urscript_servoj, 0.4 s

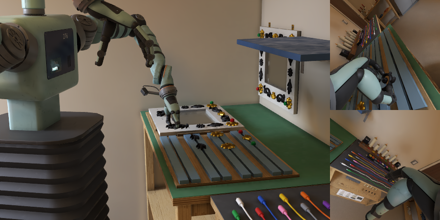R joints 30 122 -16 117 124 -64 46, 398 -394 394, 0 0 -100, 100 0 0, 81, tips 13 -10 103, 18 89 104, 3 90 105. L joints 60 85 -93 123 65 -24 20, 358 257 66, 0 4 -100, -61 79 3, 18, tips 14 -18 91, 14 -60 92, 5 -38 53. Torso joints 343. Base. Camera 638 -1148 495, -21 95 -24, 98 21 -3
servoj([0.5217, 2.1334, -0.2760, 2.0378, 2.1660, -1.1183, 0.8059]) # right
rq_move(0) # right
set_thumb([0.013, -0.010, 0.103]) # right
set_index([0.018, 0.089, 0.104]) # right
set_middle([0.003, 0.090, 0.105]) # right
servoj([1.0502, 1.4767, -1.6274, 2.1521, 1.1284, -0.4198, 0.3546]) # left
rq_move(197) # left
set_thumb([0.014, -0.018, 0.091]) # left
set_index([0.014, -0.060, 0.092]) # left
set_middle([0.005, -0.038, 0.053]) # left
set_torso([0.343])
set_base([0.000, 0.000, 0.0000])

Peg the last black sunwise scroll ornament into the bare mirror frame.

servoj([0.5269, 2.1388, -0.2806, 2.0405, 2.1690, -1.1155, 0.8045]) # right
servoj([0.9992, 1.5846, -1.6020, 2.0347, 2.1470, -0.4824, -0.9340]) # left
rq_move(244) # left
set_thumb([0.015, -0.030, 0.087]) # left
set_index([0.016, -0.049, 0.087]) # left
set_base([0.000, 0.000, -0.0002])
